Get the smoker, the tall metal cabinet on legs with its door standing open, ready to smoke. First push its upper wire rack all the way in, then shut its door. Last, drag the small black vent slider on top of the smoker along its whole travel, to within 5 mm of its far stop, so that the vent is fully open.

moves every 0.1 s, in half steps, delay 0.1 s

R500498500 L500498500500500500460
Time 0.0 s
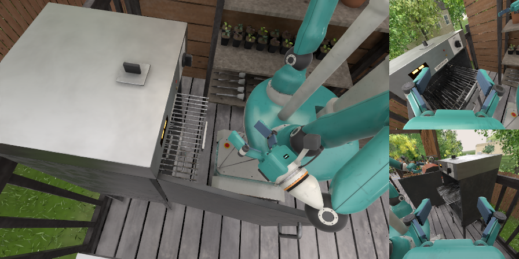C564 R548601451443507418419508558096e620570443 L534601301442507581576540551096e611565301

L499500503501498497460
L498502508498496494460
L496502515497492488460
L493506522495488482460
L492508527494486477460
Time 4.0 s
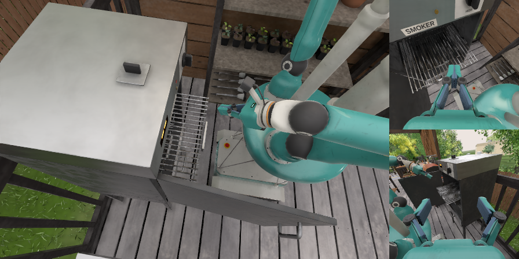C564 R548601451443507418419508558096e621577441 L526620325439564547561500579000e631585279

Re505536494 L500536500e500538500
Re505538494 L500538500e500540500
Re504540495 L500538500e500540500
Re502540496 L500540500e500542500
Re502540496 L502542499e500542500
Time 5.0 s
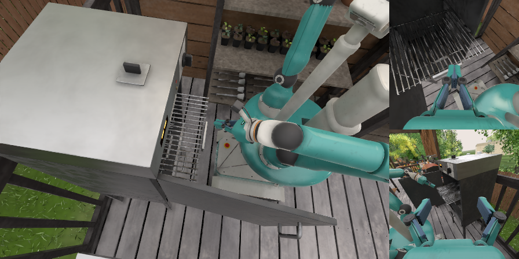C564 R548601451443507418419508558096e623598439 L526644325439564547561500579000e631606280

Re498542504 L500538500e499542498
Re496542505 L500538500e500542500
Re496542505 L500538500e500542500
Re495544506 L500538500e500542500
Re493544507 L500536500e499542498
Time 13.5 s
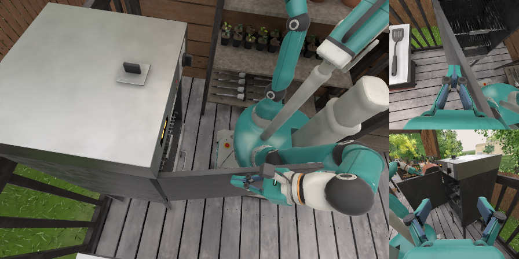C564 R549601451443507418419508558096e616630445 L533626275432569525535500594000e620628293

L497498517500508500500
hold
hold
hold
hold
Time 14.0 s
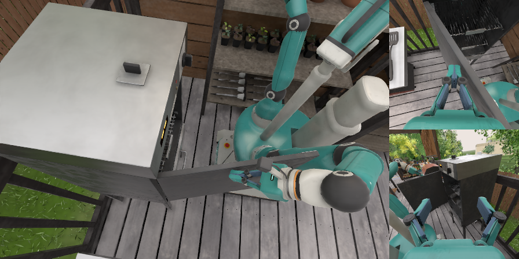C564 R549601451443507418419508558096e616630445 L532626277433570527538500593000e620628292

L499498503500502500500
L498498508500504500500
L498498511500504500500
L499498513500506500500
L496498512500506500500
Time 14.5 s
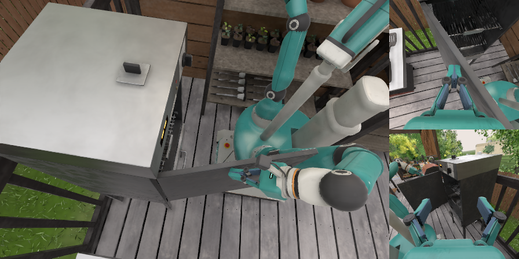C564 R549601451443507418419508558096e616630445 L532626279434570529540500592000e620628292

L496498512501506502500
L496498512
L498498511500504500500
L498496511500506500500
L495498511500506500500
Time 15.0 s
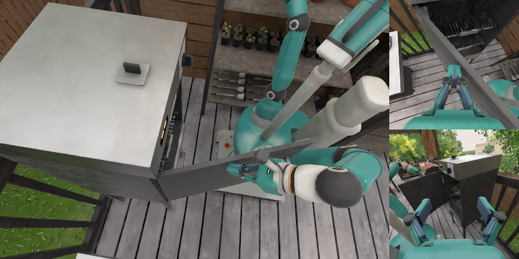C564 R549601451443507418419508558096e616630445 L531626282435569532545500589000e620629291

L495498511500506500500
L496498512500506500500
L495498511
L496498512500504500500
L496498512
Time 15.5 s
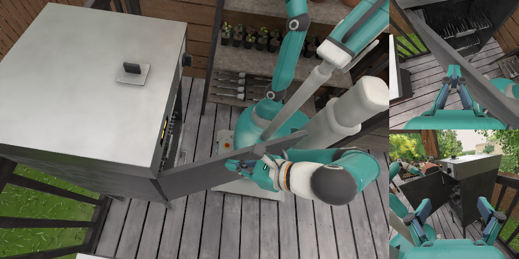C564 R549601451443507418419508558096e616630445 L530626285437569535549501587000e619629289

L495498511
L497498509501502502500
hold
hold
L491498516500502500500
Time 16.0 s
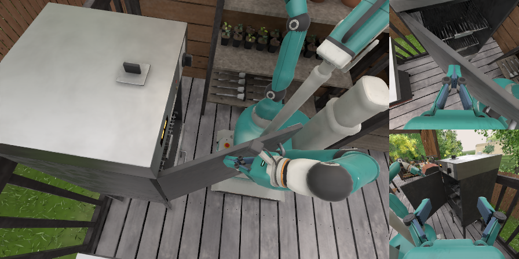C564 R549601451443507418419508558096e616630445 L529626287437569536550501586000e619629288

L482498534500504500500
L469498555503508501500
L461500567503510501500
L457500575502510503500
L455500579503510505500
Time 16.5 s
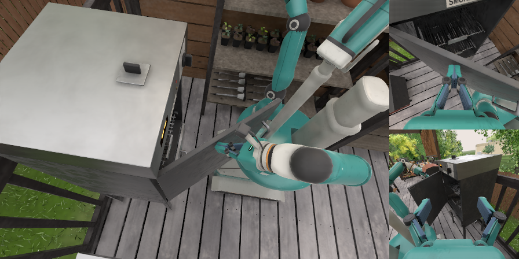C564 R549601451443507418419507558096e616630445 L522626299439568540555500583000e615630284

L458500580503510505500
L458498577503508505500
L456498566503506505500
L453498559502504503500
L449498547502504503500
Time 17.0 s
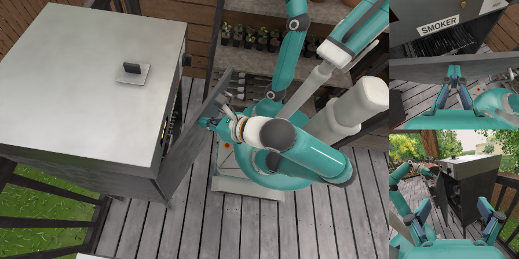C564 R549601451443507418419508558096e616630445 L509627321440565547561500579000e603629284

L450498537
L452500525504502502500
L457500519504502502500
L466498514502502503500
L473496511
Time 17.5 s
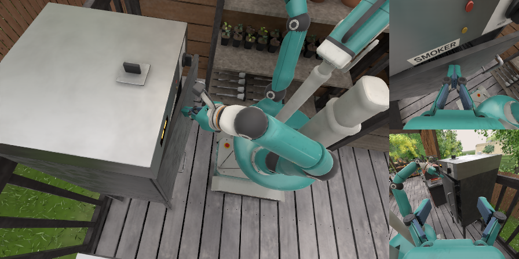C564 R549601451443507418419508558096e617630445 L498627328440563549563500578000e594628288

L480496506501502502500
L489498505
L510494500501500502500
L531492496
L542490493
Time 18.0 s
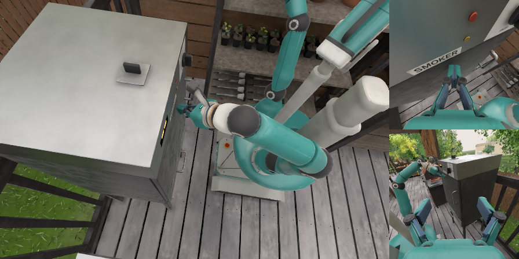C564 R548601451443507418419508558096e616630445 L497626329439562550564500577000e592628288

L535492495
L519494496
hold
hold
hold
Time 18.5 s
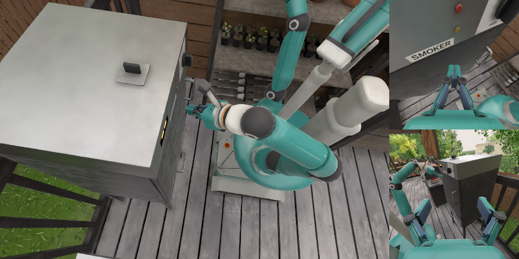C564 R548601451443507418419508558096e616630445 L502625328439561550564500577000e596628286

hold
L500494500
Re507488495 L500488500e500490500
R500500500e509480492 L501482502e502484499
Re510476490 L503480501e502480499
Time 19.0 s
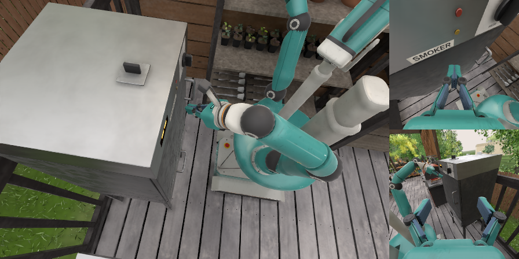C564 R548601451443507418419508558096e617630445 L502624328439562550564500577000e596628287

Re510474490 L502476499e502478499
Re510468490 L500470500e500472500
Re510464490 L500466500e500468500
Re510462490 L500464500e502466499
Re510458490 L500462500e502462499
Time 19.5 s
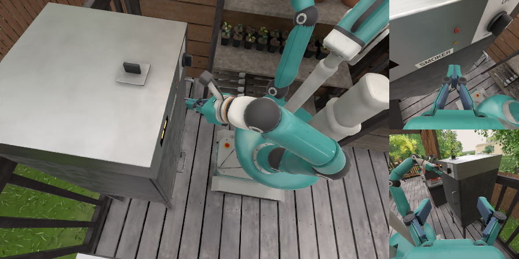C564 R548601451443507418419508558096e620620442 L502616328439562550564500577000e596619287

Re509456492 L500460500e502460499
Re509456492 L502456499e502458499
Re507456493 L502454499e500458500
Re505456494 L500454500e498458501
Re504456495 L500454500e498458501
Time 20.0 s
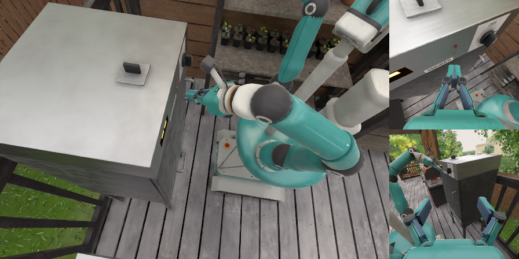C564 R548601451443507418419507558096e622610440 L502606328439562550564500577000e596610287

Re502456496 L500452500e498458501
Re501458497 L500452500e500458500
Re502458499 L501456502e500458500
Re500458500 L501458502e502458499
Re500458500 L502458499e502458499
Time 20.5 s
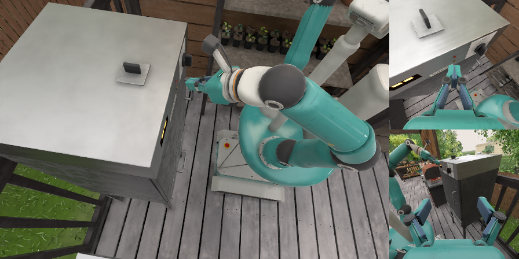C564 R548601451442507418419507558096e623596439 L502593328439562550564500577000e596596287

Re498458501 L502460499e503458498
Re498462501 L500464500e503460498
Re498468504 L500468500e502466499
Re498474504 L500472500e500474500
Re498478501 L500476500e500478500
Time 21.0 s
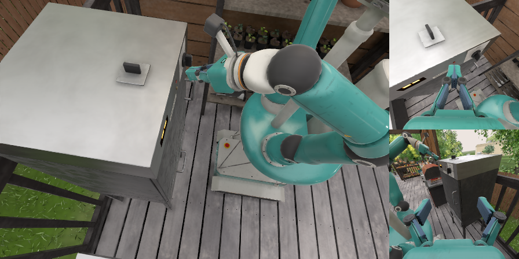C564 R548601451443507418419507558096e622588440 L502585328439562550564500577000e596588287

R500496500e498482501 L500480500e500482500
Re498488501 L502484499e500488500
L502488499e500492500
hold
hold
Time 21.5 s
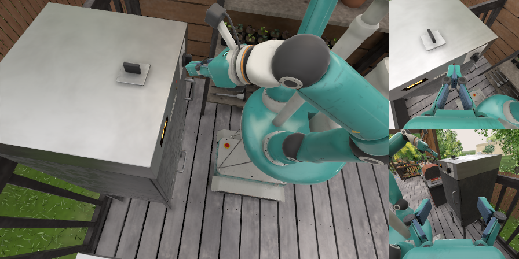C564 R548601451443507418419507558096e622584440 L502581328439562550564500577000e596584287

hold
L481500496
L459504489501498502500
R500496500 L431512484502496503500
L414514481503494505500
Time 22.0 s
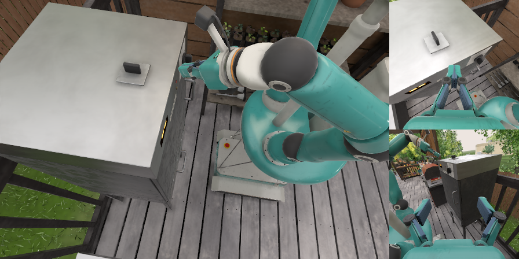C564 R548601451443507418419508558096e622584440 L496582327438561550563500578000e593584288

L406516482503494505500
L408516485503494505500
L416516497
L428514508
L446510513
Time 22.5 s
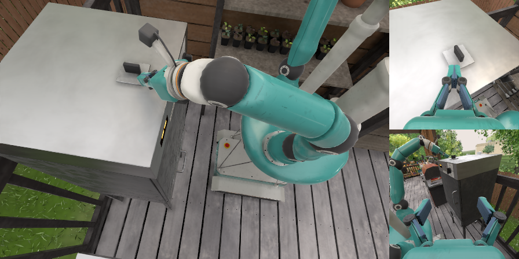C564 R548601451442507418419508558096e622584440 L472587324435558549560500580000e575587292

L465506512
L483500507
hold
hold
hold
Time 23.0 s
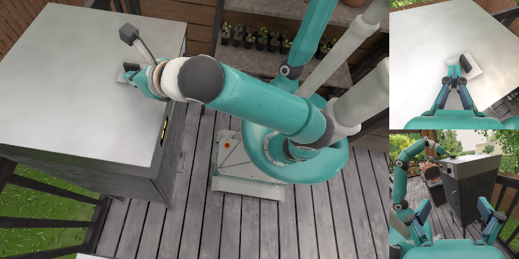C564 R548601451443507418419508558096e622584440 L465588326435558549560500580000e566590296

L502500511
L506500523
L506500534
L508500540
L509500545
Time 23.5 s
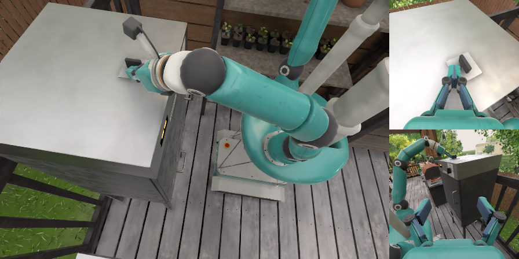C564 R548601451443507418419508558096e622584440 L466588332434557549560500580000e568588297

L509500545
L507500539
L504500531
L504500524
L504500519
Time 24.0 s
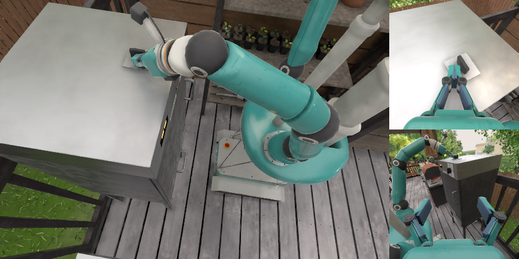C564 R549601451443507418419508558096e622584440 L468588340434557549560500580000e569588299

L502500513
hold
hold
L512490499
L525478488
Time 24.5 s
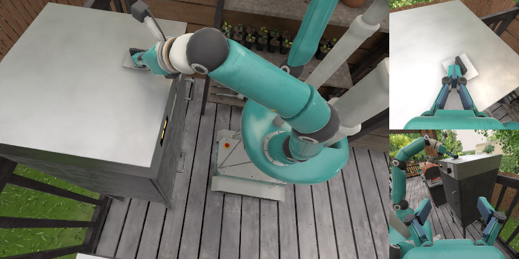C564 R548601451443507418419508558096e622584440 L468588341434558548559500581000e569587299

L551464472
L571462459501500502540
L586470459500500500540
L596478466500500500540
L601480470500500500540
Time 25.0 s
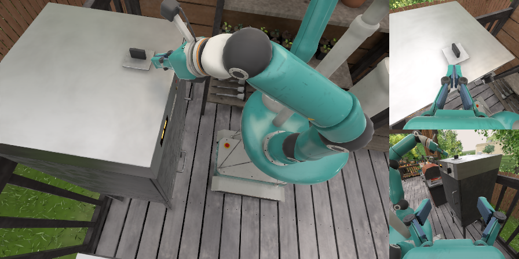C564 R548601451443507418419508558096e622584440 L484581333434557549559500580005e581584293

L600480469500500500540
L591482470499500498540
L580486475499502498540
L559490484501502497540
L538492489499500498530
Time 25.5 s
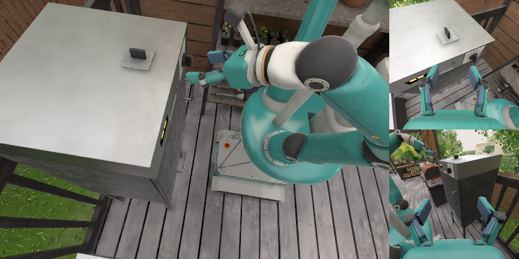C564 R549601451443507418419508558096e622584440 L510577325434557549560500580080e605585283

L518494495
hold
L500498500
hold
hold
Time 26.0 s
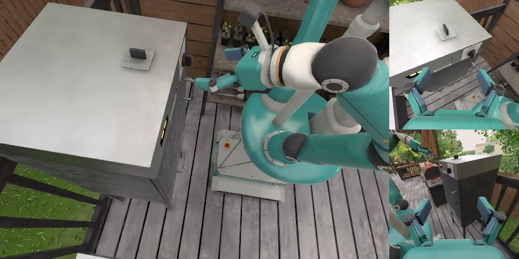C564 R548601451443507418419508558096e622584440 L512577324434558548559501580096e607585282

hold
hold
hold
hold
hold
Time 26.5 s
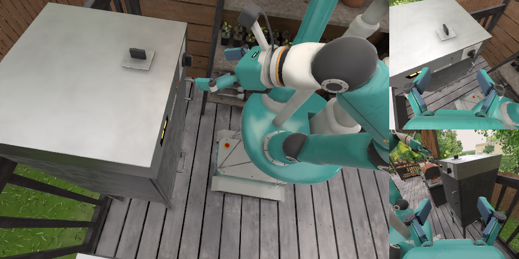C564 R548601451443507418419508558096e622584440 L512577324434558548559501580096e607585282

hold
hold
hold
hold
hold
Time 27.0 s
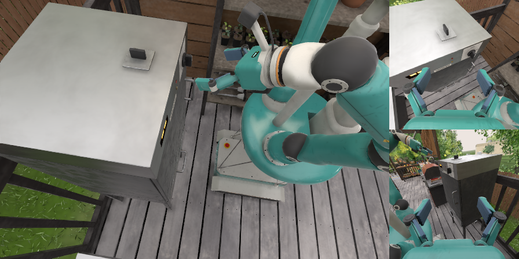C564 R548601451443507418419508558096e622584440 L512577324434558548559501580096e606585282

hold
hold
hold
hold
hold
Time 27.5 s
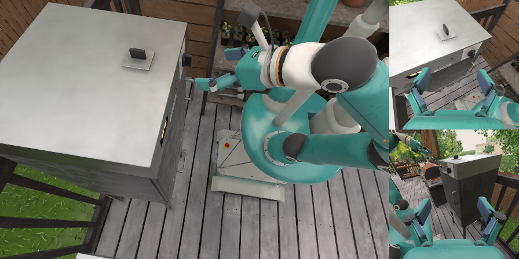C564 R548601451443507418419508558096e622584440 L512577324434558548559501580096e606585282

done
